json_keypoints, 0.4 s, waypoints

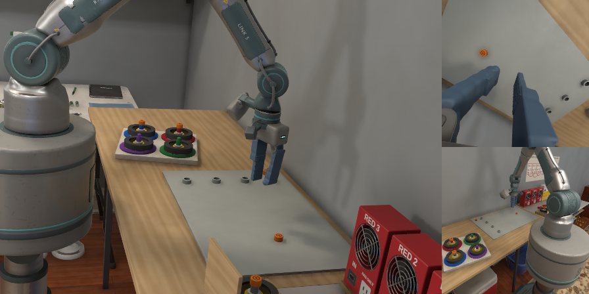R 563 -136 136, 0 1 -100, -40 92 1, 31. Base. Camera 40 -1373 676, 30 89 -33, 95 -28 11
{"arm": {"points": [562.7, -137.7, 256.4, 573.1, -159.5, 136.2, 552.9, -112.8, 136.7]}, "base": [0.0, 0.0, 0.000]}

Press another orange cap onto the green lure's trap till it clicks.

{"arm": {"points": [588.7, -221.7, 223.1, 599.3, -244.7, 103.1, 579.1, -198.0, 103.1]}}
